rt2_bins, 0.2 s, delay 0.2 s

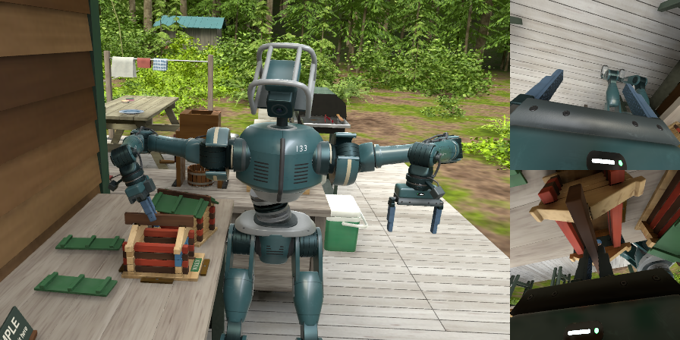R 212 -400 176, 1 40 -92, -100 1 0, 13. L 362 357 238, 0 0 -100, 0 -100 0, 110. Base. Camera 1485 -73 722, -96 -1 -29, -2 100 4

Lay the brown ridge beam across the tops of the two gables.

0 128 128 124 128 128 128 255 128 128 128 128 128 128 0 128 128 128
